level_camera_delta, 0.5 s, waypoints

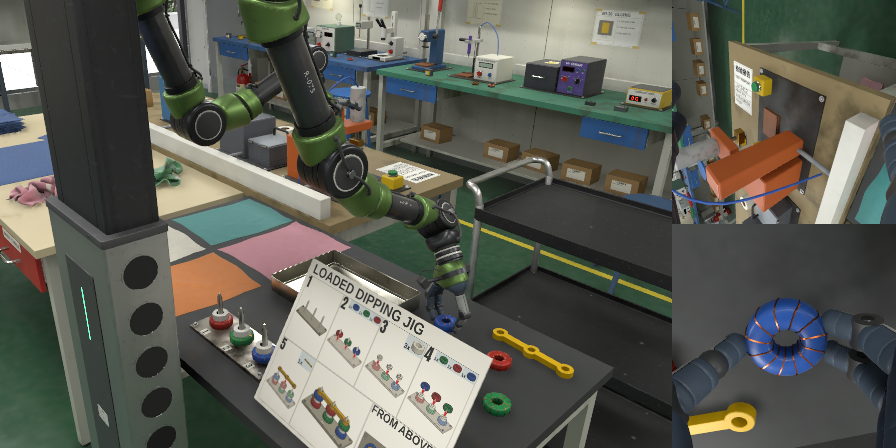R 265 766 1195, 0 100 0, -50 0 87, 47, tips 0 -33 145, 12 32 146, -12 32 147. L 24 456 1688, 55 67 51, -49 74 -46, 126, tips 0 75 145, 12 -74 147, -12 -74 147. Base. Camera 814, 1 41 91, 100 -2 0

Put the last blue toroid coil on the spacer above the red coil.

R406445506502525501485t500513497i500490498m500489498 L499500500500500500500 B500500500
